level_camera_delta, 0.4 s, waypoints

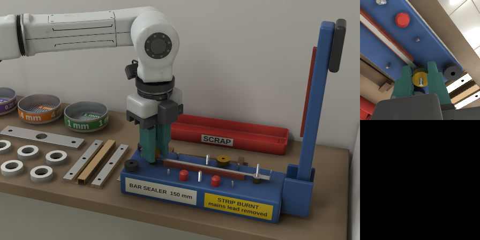R -33 538 869, 1 100 0, -74 1 -67, 23. Camera 618, 1 48 88, 100 -3 0

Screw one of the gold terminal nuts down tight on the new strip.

R500499500500505500491
